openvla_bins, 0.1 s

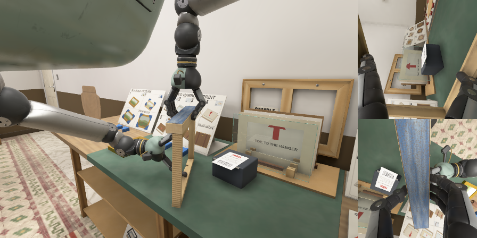R 20 -13 582, -2 96 27, -97 -8 22, 38, tips 0 -26 144, 23 30 146, 0 30 146, -23 30 146. L 28 113 630, 98 5 -19, -1 97 24, 126, tips 0 90 131, 23 -93 137, 0 -93 137, -23 -93 137. Base. Camera 368, -2 -97 -24

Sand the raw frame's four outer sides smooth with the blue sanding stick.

124 133 110 128 128 128 47 128 128 128 128 128 128 128 128 128 128 128 128 128 128 128 128 128 128 255 128 128 128 128 128 128 128 128 128 128 128 128 128 128 128
